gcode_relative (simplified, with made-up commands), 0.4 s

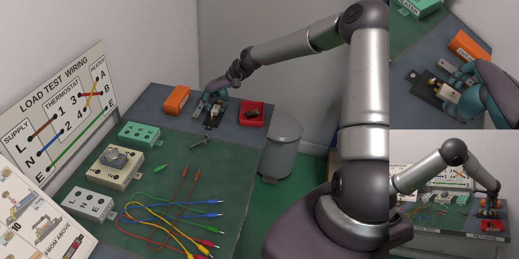R 640 -106 34, -1 2 -100, 80 60 1, 34, tips 16 21 124, 24 71 125, 6 70 125, -10 41 60, -22 40 55. Camera -27 422 696, 62 -40 -67, -57 -82 -4

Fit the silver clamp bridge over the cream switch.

G91 G1 X2.2 Y1.1 Z22.8 A0.0 B0.0 C0.0 S42.7
M100 (thumb) -0.4 -5.0 0.0
M100 (index) -1.1 4.4 0.1
M100 (middle) 0.1 4.5 0.0
M100 (ring) 0.1 -0.5 3.8
M100 (little) 0.2 -0.6 2.9
